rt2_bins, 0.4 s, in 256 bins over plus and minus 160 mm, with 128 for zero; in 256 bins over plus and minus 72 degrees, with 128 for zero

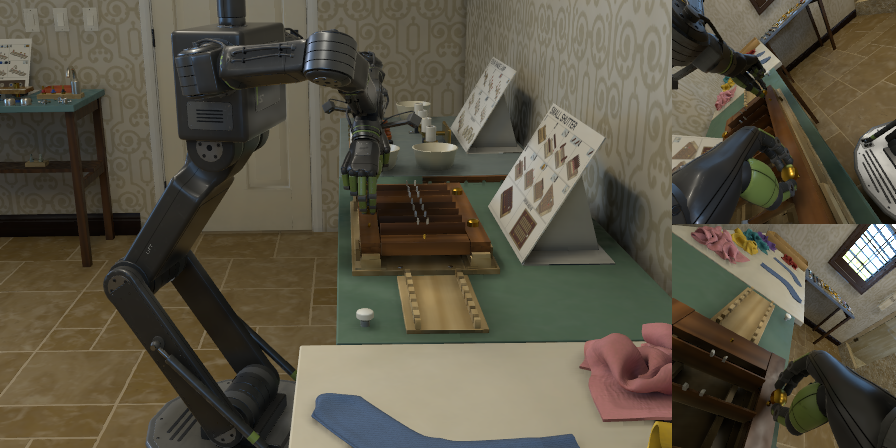R 377 -157 98, 1 -2 -100, 9 -100 2, 17, tips 15 29 124, 24 61 125, 6 61 125, -11 43 56, -22 42 51. L 311 91 84, 0 -1 -100, -29 96 -1, 17, tips 15 -30 124, 24 -62 125, 6 -61 125, -10 -43 56, -22 -42 50. Base. Camera 766 -1799 588, -26 92 -30, 96 27 -2

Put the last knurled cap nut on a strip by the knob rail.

0 128 127 119 128 128 128 249 128 128 128 128 128 128 128 128 128 128 128 128 128 128 128 128 128 127 128 128 128 250 129 128 128 128 128 128 128 128 128 128 128 128 128 128 128 128 128 128
